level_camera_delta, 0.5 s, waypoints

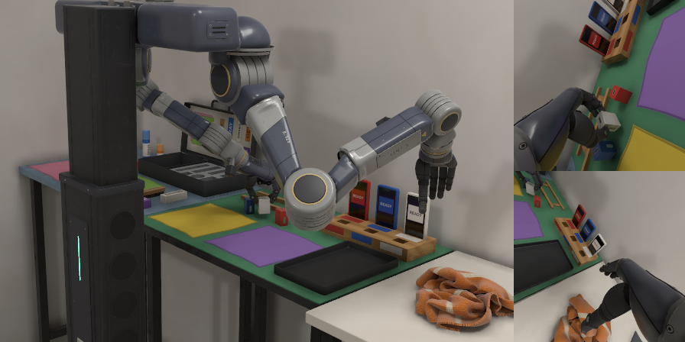R 365 424 1422, 0 100 0, 30 0 95, 96, tips 15 -12 123, 21 106 124, 4 106 125, -13 107 122, -28 104 102. L 32 567 1890, 9 93 36, -99 13 -10, 26, tips 15 -27 124, 24 -68 125, 6 -68 125, -10 -40 60, -21 -40 54. Base. Camera 628, 1 25 97, 100 -2 0

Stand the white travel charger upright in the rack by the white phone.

R500500500t500500500 L547423458500517500485t502476493i498512497m500512496r499498497l500499497 B500500500
